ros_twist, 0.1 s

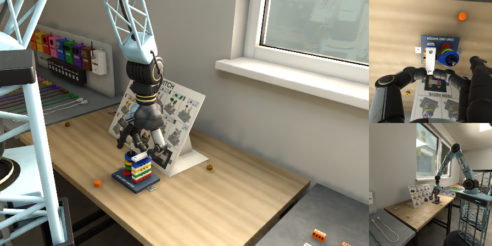R 247 -419 107, 2 0 -100, 92 40 1, 13, tips 0 -20 158, 30 101 174, 0 16 160, -30 95 176. Camera -610 -166 636, 83 -37 -43, -39 -92 3

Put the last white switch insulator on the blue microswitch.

twist: {linear: {x: 0.000, y: 0.000, z: 0.000}, angular: {x: 0.00, y: 0.00, z: 0.00}}
gripper: {position: 0.000}
thumb: {thumb_x: 0.000, thumb_y: 0.000, thumb_z: 0.000}
index: {index_x: 0.000, index_y: 0.000, index_z: 0.000}
middle: {middle_x: 0.000, middle_y: 0.000, middle_z: 0.000}
ring: {ring_x: 0.000, ring_y: 0.000, ring_z: 0.000}
